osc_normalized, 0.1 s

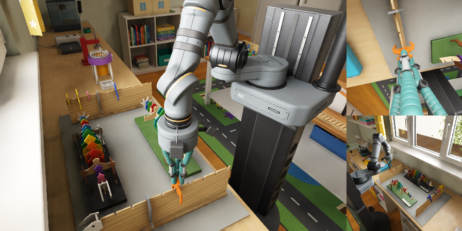R 528 49 185, 0 1 -100, 28 -96 -1, 8. Base. Camera 832 391 710, -53 -63 -56, -76 65 0

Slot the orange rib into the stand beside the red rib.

[-0.006, -0.010, 0.111, 0.001, -0.001, 0.013, 1.00, 0.000, 0.000, 0.000]
